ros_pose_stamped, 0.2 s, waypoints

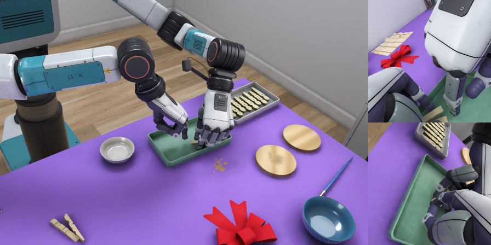R 609 127 799, 8 -27 -96, 38 90 -23, 0, tips 33 78 94, 29 110 115, 5 29 74, -8 26 69, -19 28 64. L 649 212 781, -13 -20 -97, -87 50 2, 3, tips 15 -32 122, 16 -63 122, 7 -36 87, -8 -31 79, -18 -32 70. Camera 1066 -221 1357, -56 51 -66, 61 79 9
right_pose: {position: {x: 0.6095, y: 0.1270, z: 0.7994}, orientation: {x: 0.185, y: 0.972, z: -0.128, w: 0.066}}
right_gripper: {position: 0.0000}
right_thumb: {thumb_x: 0.0325, thumb_y: 0.0778, thumb_z: 0.0941}
right_index: {index_x: 0.0287, index_y: 0.1105, index_z: 0.1153}
right_middle: {middle_x: 0.0053, middle_y: 0.0287, middle_z: 0.0742}
right_ring: {ring_x: -0.0084, ring_y: 0.0261, ring_z: 0.0691}
right_little: {little_x: -0.0191, little_y: 0.0282, little_z: 0.0639}
left_pose: {position: {x: 0.6486, y: 0.2117, z: 0.7807}, orientation: {x: 0.497, y: -0.859, z: 0.052, w: 0.109}}
left_gripper: {position: 0.0030}
left_thumb: {thumb_x: 0.0152, thumb_y: -0.0318, thumb_z: 0.1217}
left_index: {index_x: 0.0159, index_y: -0.0632, index_z: 0.1224}
left_middle: {middle_x: 0.0067, middle_y: -0.0365, middle_z: 0.0866}
left_ring: {ring_x: -0.0084, ring_y: -0.0313, ring_z: 0.0787}
left_little: {little_x: -0.0178, little_y: -0.0323, little_z: 0.0702}

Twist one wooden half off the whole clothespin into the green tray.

right_pose: {position: {x: 0.6096, y: 0.1266, z: 0.7994}, orientation: {x: 0.190, y: 0.971, z: -0.127, w: 0.066}}
right_thumb: {thumb_x: 0.0334, thumb_y: 0.0784, thumb_z: 0.0942}
right_index: {index_x: 0.0286, index_y: 0.1101, index_z: 0.1155}
right_middle: {middle_x: 0.0053, middle_y: 0.0285, middle_z: 0.0745}
right_ring: {ring_x: -0.0087, ring_y: 0.0256, ring_z: 0.0687}
right_little: {little_x: -0.0181, little_y: 0.0285, little_z: 0.0646}
left_pose: {position: {x: 0.6483, y: 0.2111, z: 0.7797}, orientation: {x: 0.497, y: -0.860, z: 0.052, w: 0.109}}
left_gripper: {position: 0.0032}
left_thumb: {thumb_x: 0.0155, thumb_y: -0.0318, thumb_z: 0.1216}
left_index: {index_x: 0.0158, index_y: -0.0628, index_z: 0.1216}
left_middle: {middle_x: 0.0067, middle_y: -0.0366, middle_z: 0.0867}
left_ring: {ring_x: -0.0092, ring_y: -0.0316, ring_z: 0.0772}
left_little: {little_x: -0.0173, little_y: -0.0327, little_z: 0.0705}
